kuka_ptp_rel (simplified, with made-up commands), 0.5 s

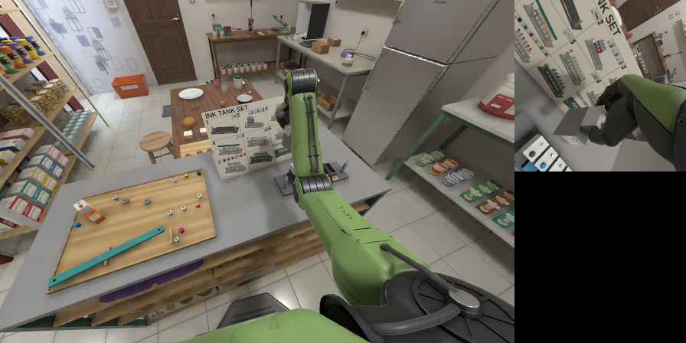R joints 54 8 87 -107 -32, 651 -261 238, -2 -40 -92, 94 30 -16, 36, tips 15 22 124, 24 72 125, 6 73 125, -10 43 56. Torso joints 730. Base. Camera 127 -17 622, 65 -14 -75, -21 -98 0

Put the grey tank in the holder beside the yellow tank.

PTP_REL {A1 0.12, A2 -0.14, A3 -0.22, A4 0.09, A5 0.03}
GRIP(20.8)
SET_base({forward 0.0, left 0.0, turn_left -8.27})
